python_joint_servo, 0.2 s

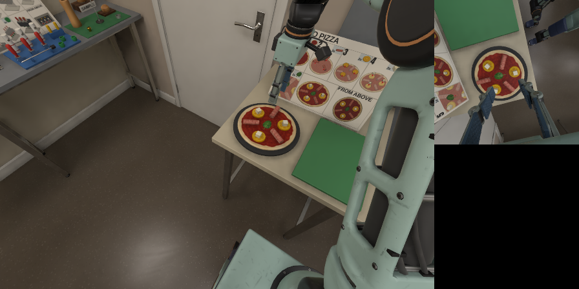R joints -32 31 0 81 0 69 123, 496 289 239, -1 0 -100, -100 1 1, 59. Torso joints 409. Base. Camera -22 175 673, 46 31 -83, 56 -83 0
arm.servo_j([-0.553, 0.534, 0.005, 1.414, -0.004, 1.203, 2.139])
arm.gripper.move(0.059)
torso.move(0.409)
base.move(0.000, 0.000, 0.000)

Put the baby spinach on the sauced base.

finish()
